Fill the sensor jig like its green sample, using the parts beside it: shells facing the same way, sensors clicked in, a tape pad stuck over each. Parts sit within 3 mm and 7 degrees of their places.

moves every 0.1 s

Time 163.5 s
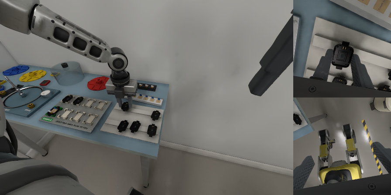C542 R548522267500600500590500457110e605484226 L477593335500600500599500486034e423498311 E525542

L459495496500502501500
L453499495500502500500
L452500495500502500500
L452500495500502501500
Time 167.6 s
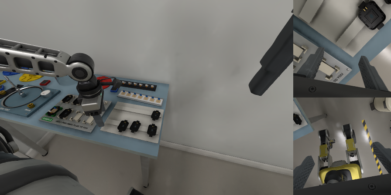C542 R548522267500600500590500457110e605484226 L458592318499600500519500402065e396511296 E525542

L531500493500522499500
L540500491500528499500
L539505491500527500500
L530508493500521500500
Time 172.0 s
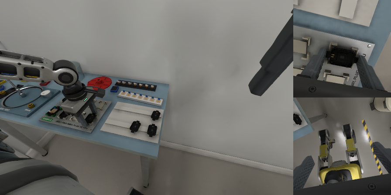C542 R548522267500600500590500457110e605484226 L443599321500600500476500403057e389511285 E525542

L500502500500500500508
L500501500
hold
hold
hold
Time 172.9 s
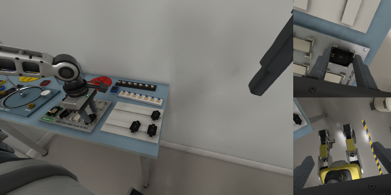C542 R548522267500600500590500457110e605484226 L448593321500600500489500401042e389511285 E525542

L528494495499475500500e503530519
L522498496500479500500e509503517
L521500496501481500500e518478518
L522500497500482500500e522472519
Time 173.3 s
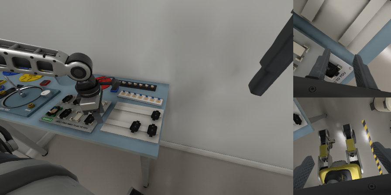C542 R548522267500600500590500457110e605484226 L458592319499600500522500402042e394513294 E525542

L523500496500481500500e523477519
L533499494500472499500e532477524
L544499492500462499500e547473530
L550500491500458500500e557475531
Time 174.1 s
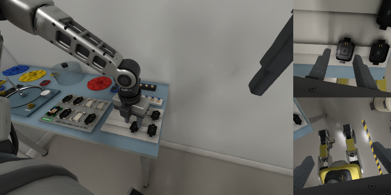C542 R548522267500600500590500457110e605484226 L490594312499600500592500461042e431497314 E525542

hold
hold
hold
L500500500
hold
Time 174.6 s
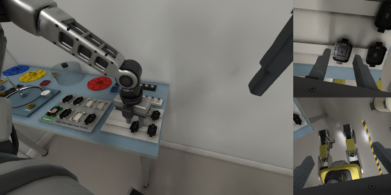C542 R548522267500600500590500457110e605484226 L491594312500600500593500463042e432497315 E525542

L500504500
L500512500
L500514500
L500508500
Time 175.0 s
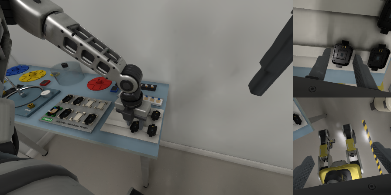C542 R548522267500600500590500457110e605484226 L491598312500600500593500463042e434499316 E525542

hold
hold
L500500500500500500488
hold
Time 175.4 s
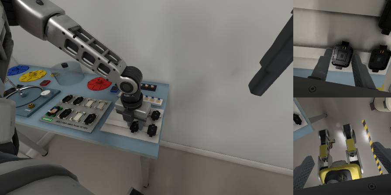C542 R548522267500600500590500457110e605484226 L491599312500600500593500463034e434499316 E525542

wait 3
L500500500500500500496
hold
hold
L500491500
L497483501
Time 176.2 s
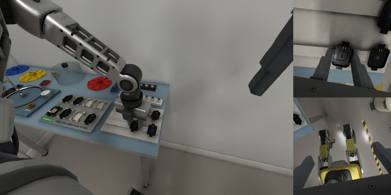C542 R548522267500600500590500457110e605484226 L491596312500600500593500463034e434499316 E525542

L482484504500499500500
L466489507500498500500
L455495509500497500500
L449498511500497500500
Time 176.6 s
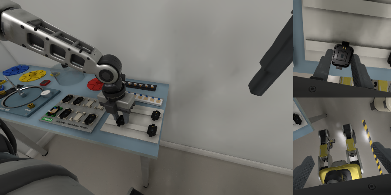C542 R548522267500600500590500457110e605484226 L475592316501600500594499466034e416500308 E525542

L446500511500497501500
L448501510500497501500e445543463
L462501507
L477500504500499501500
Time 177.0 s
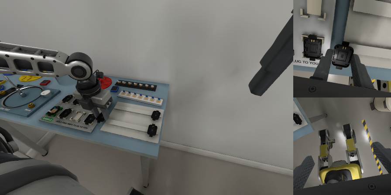C542 R548522267500600500590500457110e605484226 L458592319502600500595498469034e393517293 E525542

L483499504501498502500e482542484
L485500504501499501500e487564485
L486501504e496583484
L484501503500499501500e503570484
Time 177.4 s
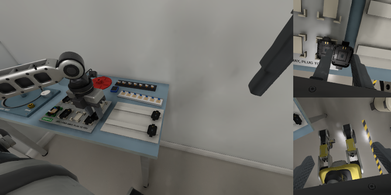C542 R548522267500600500590500457110e605484226 L450592321501600500596499470034e387544286 E525542

L483501503500498501500
L471500505500498501500
L456500509500497501500e494516471
L454506509500497500500e491504470
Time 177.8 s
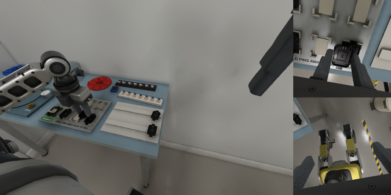C542 R548522267500600500590500457110e605484226 L436592324501600500597499474034e387558276 E525542

L462510507500498501500e491497476
L477508505e495496487
L492503502500499501500
hold
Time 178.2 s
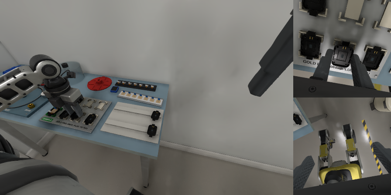C542 R548522267500600500590500457110e605484226 L427595325500600500597500476034e385557270 E525542

hold
L500504501
L501508501
L501508500
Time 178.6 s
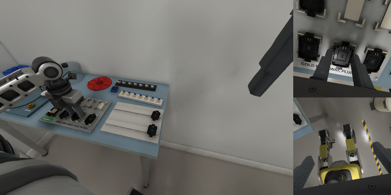C542 R548522267500600500590500457110e605484226 L428597325500600500597500476034e385557270 E525542

L500506500500500500510
L500503500500501500508
hold
hold
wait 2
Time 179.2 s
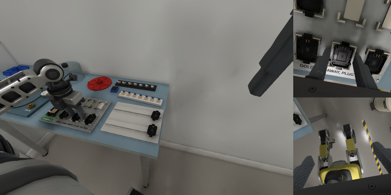C542 R548522267500600500590500457110e605484226 L428599325500600500597500475042e385558269 E525542

L500491500e498494502
L500480500e496487504
L500469500e497486507
L499462500e497483508
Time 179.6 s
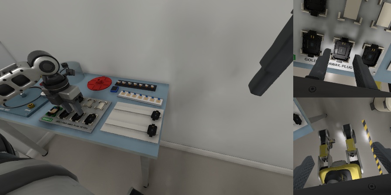C542 R548522267500600500590500457110e605484226 L428590325500600500597500475042e384553271 E525542

L500467500e498485508
L500479500500500500500e499493505
L500491501e500497503
hold
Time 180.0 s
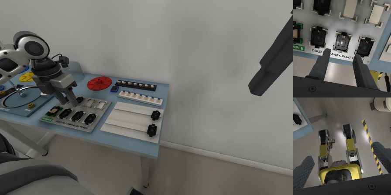C542 R548522267500600500590500457110e605484226 L428580325500600500597500475042e383549274 E525542

L500500500
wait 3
L502501500500499499500
L504502500
L505502500499500499500e502502504
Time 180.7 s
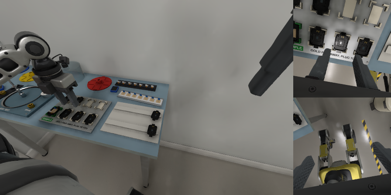C542 R548522267500600500590500457110e605484226 L428580325501600500597499476042e383549274 E525542

L507502500499500498500e503504505
L508503501499500497500e503506504
L510504501499500497500e503507504
L512505501499499497500e504506506
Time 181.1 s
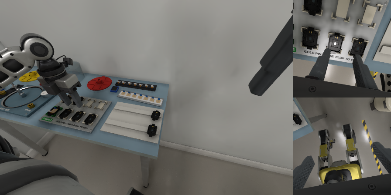C542 R548522267500600500590500457110e605484226 L432582326504600498597495476042e384551276 E525542

L515505501499499497500e504506507
L516504501499500496500e505508507
L517504501499500496500e505507508
L519504501499500496500e506505510
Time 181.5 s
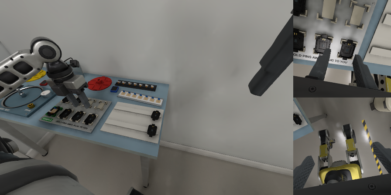C542 R548522267500600500590500457110e605484226 L439584326510599497597490477042e387554279 E525542

L521503501499501496500e507507511
L522503500499501496500e509507512
L523502500499501497500e509506513
L523501500499501497500e509504514
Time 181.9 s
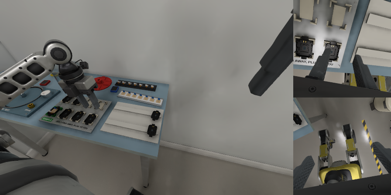C542 R548522267500600500590500457110e605484226 L447585326514599495596485476042e390557285 E525542

L524501500498501497500e509504515
L524500500498501497500e510502516
L524499500499501498500e510500516
L523498499500502499500e511499516
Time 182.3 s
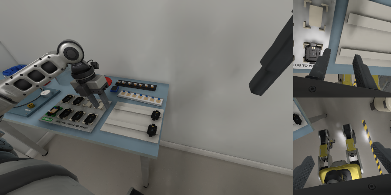C542 R548522267500600500590500457110e605484226 L459585326518598492595481475042e394557292 E525542

L522498499500502499500e510497515
L521498499e510495515
L520497499500501500500e510493516
L518496498500502501500e510491516
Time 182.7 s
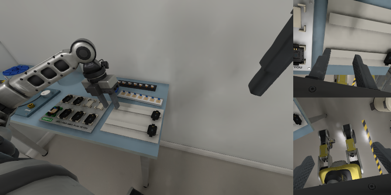C542 R548522267500600500590500457110e605484226 L468584326518598492594480473042e399555299 E525542

L516497498500501502500e510490515
L514497499501501502500e510488514
L512496499501501503500e508487513
L510496499501500503500e508486512
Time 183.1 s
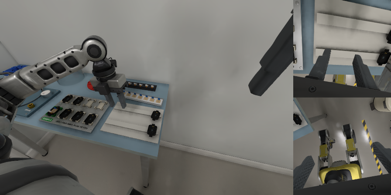C542 R548522267500600500590500457110e605484226 L475582325514599493594485471042e403550305 E525542

L508497500501499503500e507488510
L506497500501499503500e505488508
L505497500502500503500e504487507
L504497501502499503500e506487507
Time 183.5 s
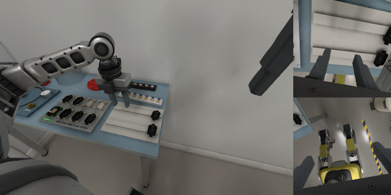C542 R548522267500600500590500457110e605484226 L478581325509599495595490471042e406545309 E525542

L503498501502499503500e505487506
L501498501502499503500e505487505
L500498501501498503500e504490504
L500498501501498503500e502491503
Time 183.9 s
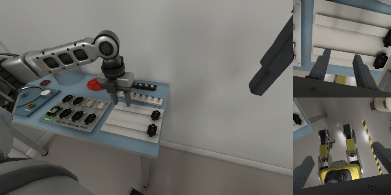C542 R548522267500600500590500457110e605484226 L479580325504600498596496473042e408540311 E525542

L499498501501499503500
L499498501501499502500e502492502
L500499501501499501500e500492501
L500499501501499501500e501496501
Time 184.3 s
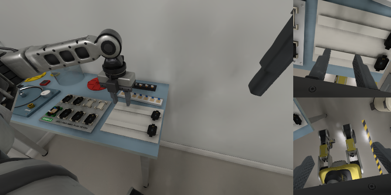C542 R548522267500600500590500457110e605484226 L478579326501600499597499475042e408536312 E525542

Le499496500
hold
hold
hold
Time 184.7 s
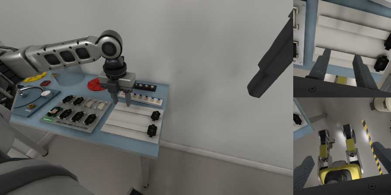C542 R548523267500600500590500457110e605484226 L478580326500600500597500476042e408536312 E525542

hold
L514502500500502500500
L530506501500504500500
L540511501500505500500
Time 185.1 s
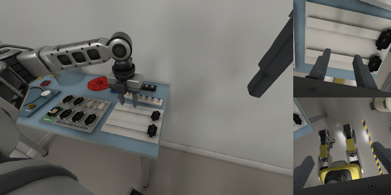C542 R548523267500600500590500457110e605484226 L487582326500600500596500472042e414537316 E525542

L543516501501505500500
L544520500501505500500
L544523500500505500500
L538522501500505500500
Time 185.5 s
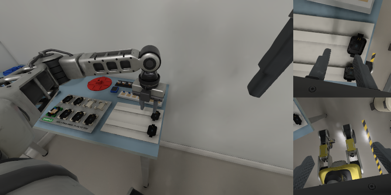C542 R548523267500600500590500457110e605484226 L504590326499600500594500465042e433542323 E525542

L529518501500504500500
L515510500
hold
L500500500
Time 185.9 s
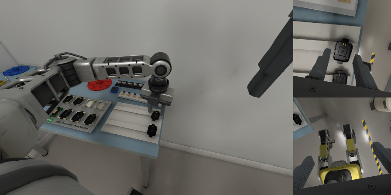C542 R548523267500600500590500457110e605484226 L512595326499600500593501462042e441545325 E525542

hold
L500501500
L500508500500500499500
L500515500
L500512500
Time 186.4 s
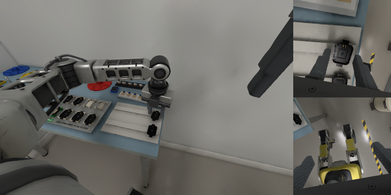C542 R548523267500600500590500457110e605484226 L512598326500600500592500462042e440546324 E525542

L500505500
hold
hold
L500500500500500500488
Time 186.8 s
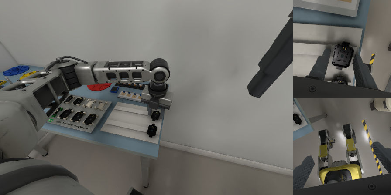C542 R548523267500600500590500457110e605484226 L512599326500600500592500462042e440547324 E525542

hold
hold
hold
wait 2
L500490500
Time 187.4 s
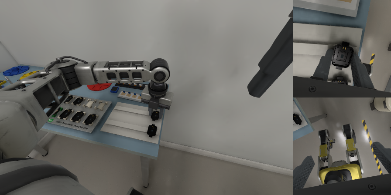C542 R548523267500600500590500457110e605484226 L512599326500600500592500462034e440547324 E525542

L497482500
L484484503500499500500e485489499
L470489508500498500500e470490495
L459494510500498500500e462493490
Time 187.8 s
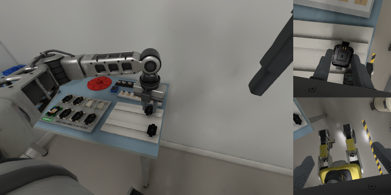C542 R548522267500600500590500457110e605484226 L503592328501600500593500464034e433542323 E525542

L453498511500498500500
L451500512500497500500
L451501512500497500500
L452501512500498501500
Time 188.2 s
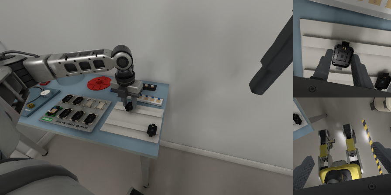C542 R548522267500600500590500457110e605484226 L481592334501600501595499467034e414540315 E525542

L452500512500498501500
L451500512500497500500
L451500511500497500500
L451500511500498501500
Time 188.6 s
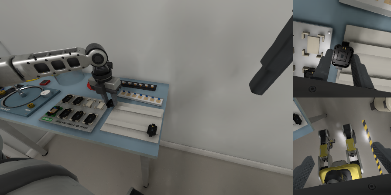C542 R548522267500600500590500457110e605484226 L460592339501600500596500471034e399537304 E525542

L452500512500498501500
L452500512500497500500
L453501511500497500500
L460506510500498500500
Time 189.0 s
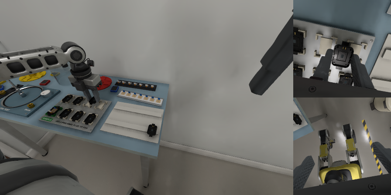C542 R548522267500600500590500457110e605484226 L439592344501600500597499475034e390534292 E525542

L469510508
L483508504500499501500
hold
L500500500
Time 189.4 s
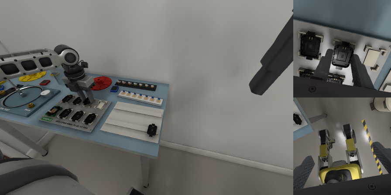C542 R548522267500600500590500457110e605484226 L433595346500600500597500476034e388533289 E525542

hold
L500501500
L500505500
L500508500
L500508500
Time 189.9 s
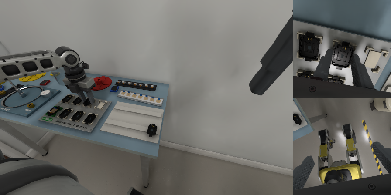C542 R548522267500600500590500457110e605484226 L433597346500600500597500476034e388533290 E525542

L500505500500500500510
L500502500500500500508
L500501500
hold
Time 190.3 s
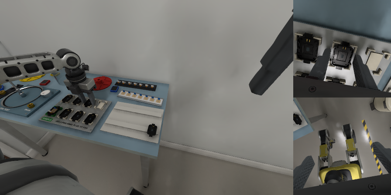C542 R548522267500600500590500457110e605484226 L433598346500600500597500476042e388534290 E525542

hold
hold
L500491500
L503483499
L515484493
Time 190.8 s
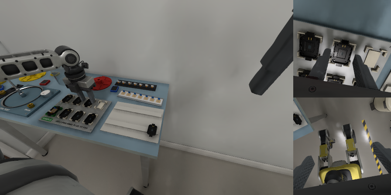C542 R548522267500600500590500457110e605484226 L433594346500600500597500476042e388533290 E525542

L529490485
L539495480
L544499478
L546501477e513503521
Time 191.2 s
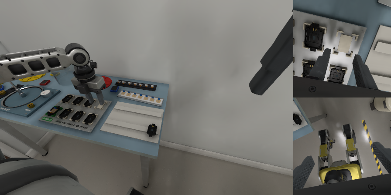C542 R548522267500600500590500457110e605484226 L446592339500600500597500476042e391535294 E525542

L546500477
L546499478
L546501477
L546500477
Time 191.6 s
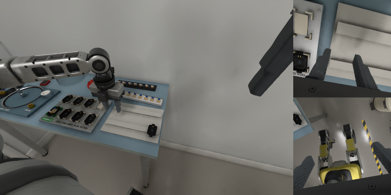C542 R548522267500600500590500457110e605484226 L469592327500600500597500476042e401538305 E525542

L546500477
L546500477
L546500477e542506526
L546500477
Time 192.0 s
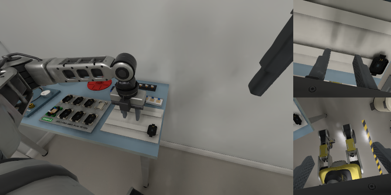C542 R548522267500600500590500457110e605484226 L487592318500600500597500476042e418542317 E525542

L545500478
L538504481
L529507486
L515505492
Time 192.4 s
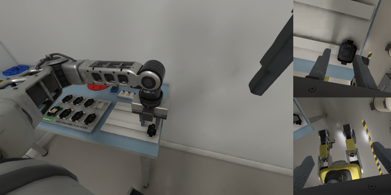C542 R548522267500600500590500457110e605484226 L506593308500600500597500476042e436545324 E525542

hold
L500500500
hold
L500502500
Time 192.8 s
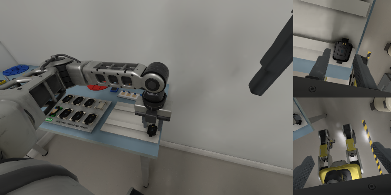C542 R548522267500600500590500457110e605484226 L508594308500600500597500476042e438545324 E525542

L500509500
L500515500
L500512501
L500505500
